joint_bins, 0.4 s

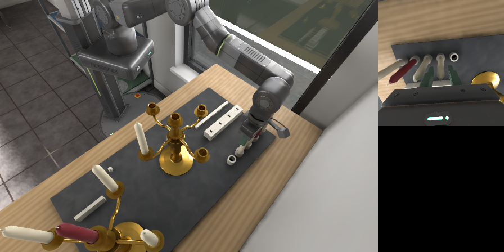R joints 20 76 23 0 81 7, 750 -316 133, 0 -1 -100, -45 -89 1, 36. Torso joints 468. Camera 649 -738 742, -16 54 -83, 94 33 4

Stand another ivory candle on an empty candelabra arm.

128 128 128 128 128 128 1 128
